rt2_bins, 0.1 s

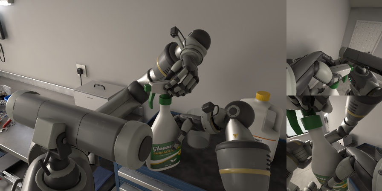R 430 116 253, -79 -3 -61, -3 100 0, 81, tips 13 -10 103, 18 89 104, 3 90 105, -11 90 102, -24 88 86. L 421 112 413, -81 -14 -57, -8 99 -13, 18, tips 14 -22 104, 19 -53 106, 3 -52 105, -11 -51 102, -23 -50 92. Camera 238 -396 643, 21 88 -43, 97 -24 -3

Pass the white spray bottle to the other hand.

0 128 128 128 128 128 128 0 128 128 128 128 128 128 128 128 128 128 128 128 128 128 128 128 128 128 128 128 128 245 128 128 128 128 128 128 128 128 128 128 128 128 128 128 128
